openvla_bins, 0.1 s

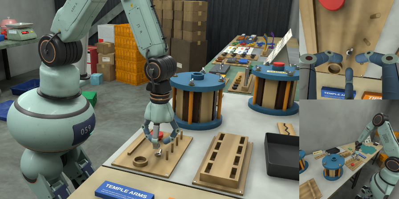R 29 145 981, -1 94 34, 73 24 -64, 30, tips 0 -24 133, 20 12 133, -20 12 132. Base. Camera 516, 0 -94 -33

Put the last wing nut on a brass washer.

129 134 128 128 128 128 55 128 128 128 128 128 128 128 128 128 128 128 128
